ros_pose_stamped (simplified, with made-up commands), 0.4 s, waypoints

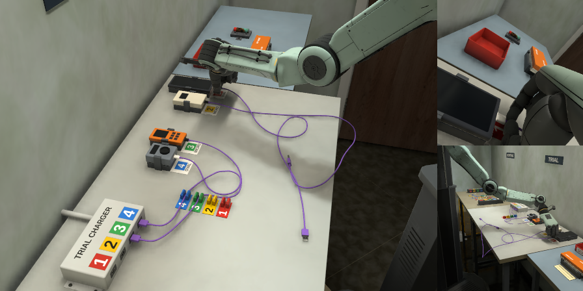R 687 317 870, 18 -1 -98, 82 -55 16, 0, tips 21 48 129, 25 64 132, 9 54 76, -13 51 68. Base. Camera -536 575 1620, 77 -16 -62, -20 -98 1
pose: {position: {x: 0.6874, y: 0.3166, z: 0.8699}, orientation: {x: 0.876, y: 0.474, z: 0.074, w: 0.048}}
gripper: {position: 0.0000}
thumb: {thumb_x: 0.0210, thumb_y: 0.0477, thumb_z: 0.1290}
index: {index_x: 0.0247, index_y: 0.0645, index_z: 0.1322}
middle: {middle_x: 0.0085, middle_y: 0.0539, middle_z: 0.0761}
ring: {ring_x: -0.0134, ring_y: 0.0512, ring_z: 0.0676}
base: {forward: 0.0000, left: 0.0000, turn_left: 0.000}

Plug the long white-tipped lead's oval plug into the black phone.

pose: {position: {x: 0.6851, y: 0.3153, z: 0.8716}, orientation: {x: 0.875, y: 0.476, z: 0.077, w: 0.047}}
thumb: {thumb_x: 0.0210, thumb_y: 0.0467, thumb_z: 0.1290}
index: {index_x: 0.0246, index_y: 0.0649, index_z: 0.1314}
middle: {middle_x: 0.0085, middle_y: 0.0539, middle_z: 0.0760}
ring: {ring_x: -0.0134, ring_y: 0.0510, ring_z: 0.0678}
base: {forward: 0.0003, left: 0.0000, turn_left: 0.003}
